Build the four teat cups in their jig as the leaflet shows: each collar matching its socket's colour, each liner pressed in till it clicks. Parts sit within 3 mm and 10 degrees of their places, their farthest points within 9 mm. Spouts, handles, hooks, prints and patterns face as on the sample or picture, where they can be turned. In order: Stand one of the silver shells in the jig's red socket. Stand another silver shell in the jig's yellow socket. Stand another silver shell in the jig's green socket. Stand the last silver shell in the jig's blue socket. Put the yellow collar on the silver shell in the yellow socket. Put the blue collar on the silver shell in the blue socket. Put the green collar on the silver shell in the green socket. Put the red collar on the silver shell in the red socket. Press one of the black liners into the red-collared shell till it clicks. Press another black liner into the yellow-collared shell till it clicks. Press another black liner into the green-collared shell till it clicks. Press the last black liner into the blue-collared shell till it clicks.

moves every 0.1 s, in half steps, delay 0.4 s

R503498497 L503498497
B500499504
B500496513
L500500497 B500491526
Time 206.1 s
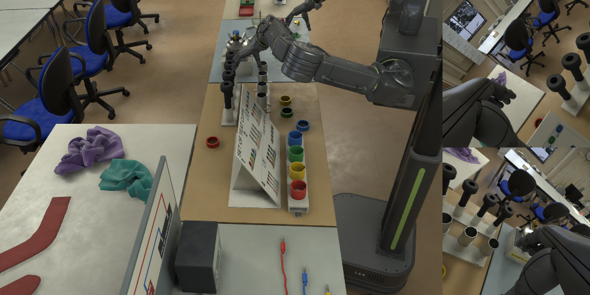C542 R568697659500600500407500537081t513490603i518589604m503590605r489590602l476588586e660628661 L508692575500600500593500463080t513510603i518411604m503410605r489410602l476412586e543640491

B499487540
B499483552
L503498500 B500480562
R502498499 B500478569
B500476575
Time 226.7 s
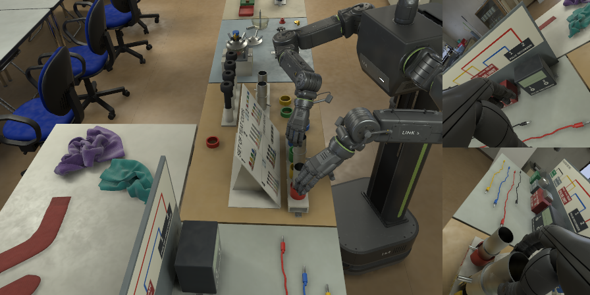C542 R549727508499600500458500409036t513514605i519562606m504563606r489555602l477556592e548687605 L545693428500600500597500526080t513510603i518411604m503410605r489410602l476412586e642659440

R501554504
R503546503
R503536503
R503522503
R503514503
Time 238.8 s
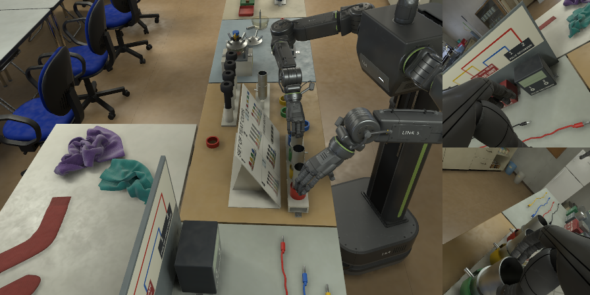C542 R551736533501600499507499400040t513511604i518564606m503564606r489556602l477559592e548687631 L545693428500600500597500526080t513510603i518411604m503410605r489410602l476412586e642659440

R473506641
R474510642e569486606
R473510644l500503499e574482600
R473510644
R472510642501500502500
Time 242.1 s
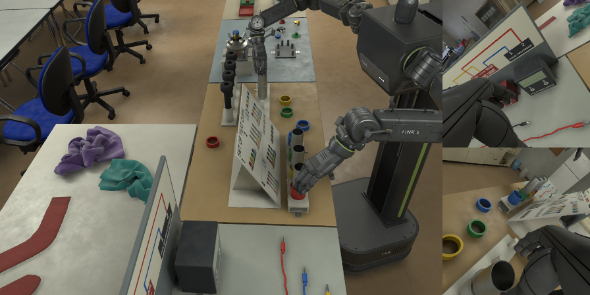C542 R528739648500600500508500400068t513499605i517579606m503579606r489580603l477581590e592675688 L545693429500600500597500526080t513510603i518411604m503410605r489410602l476412586e642659440

R501536502501500502500t500510500i500489500m500487500r500488500l500489500
R503522500t500510500i500488500m500487500r500488500l500489500
Rt500503500i500497500m500498499r500495500l500496500
Rt500516497i500495498m501497498
Rt501528493i500490497m501495497
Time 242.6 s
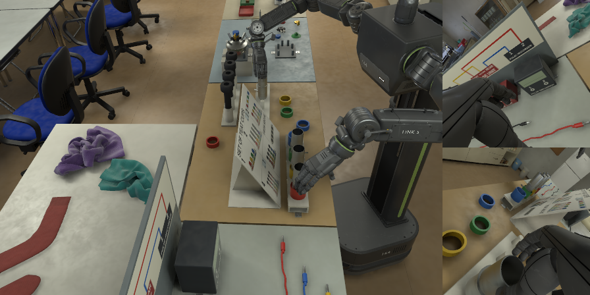C542 R528746648500600500508500400045t513511605i517568606m503567606r489568603l477568592e590677687 L545693429500600500597500526080t513510603i518411604m503410605r489410602l476412586e642659440

Rt502530491i500487497m501492497
Rt503530490i499483496m500488496r500499499
R502496499500502500500t502529491i499482496m500486497r500496499l500497500
R502476499500516500500
R502450499498534501500t502528491r500498500
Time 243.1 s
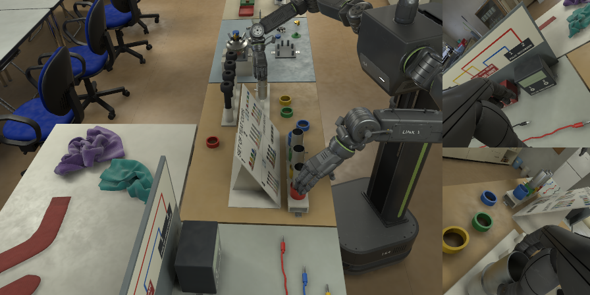C542 R528748648500600501508501400037t513514605i518563605m503564606r489559603l477560592e590677687 L545693429500600500597500526080t513510603i518411604m503410605r489410602l476412586e642659440

R502422499498550501500
R505408491498560501500
R506414464500568500500
R508430431499572498500
R508452406499576498500
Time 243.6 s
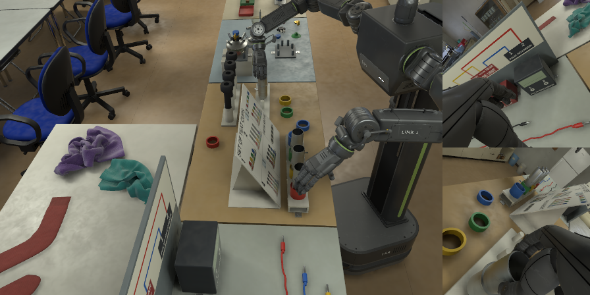C542 R528746648500600501501501400036t513515604i518563605m502564606r489556602l477558592e592676688 L545693429500600500597500526080t513510603i518411604m503410605r489410602l476412586e642659440

R509470392497576500500
R512480385498576501500
R512484382497576503500
R513488383498576501500
R510488383497576503500e414538467
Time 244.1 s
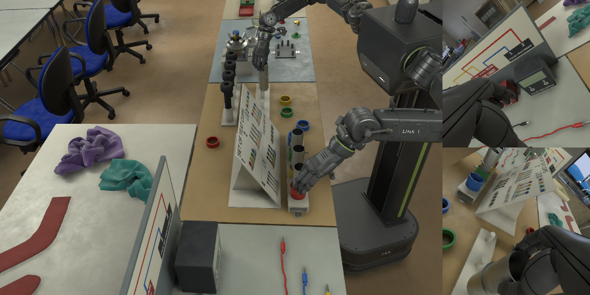C542 R528731640500600502455502411036t513515604i518563605m502564606r489556602l477557592e602670692 L545693429500600500597500526080t513510603i518411604m503410605r489410602l476412586e642659440

R512488385497578503500e393540448
R510488389498576504500e379542431
R512488407498566504500
R513490427497552503500e407516431
R516492440497540500500e417468436
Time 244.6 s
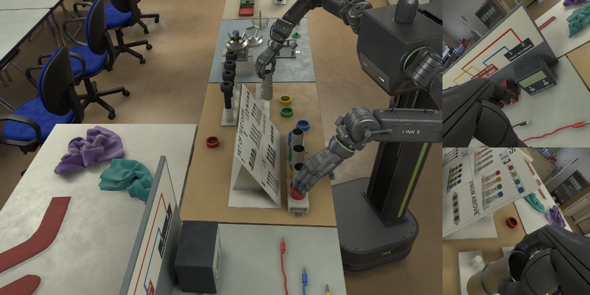C542 R531729617502600502416502445036t513515604i518563605m502564606r489556602l477557592e593674689 L545693429500600500597500526080t513510603i518411604m503410605r489410602l476412586e642659440

R517492448499534498500e419418429 Le497502500
R520492445500536500500e411366400
R528490433502550499500e403320347 Le498494504
R535486422503564500500e416302293
R541482415504576502500e442316258
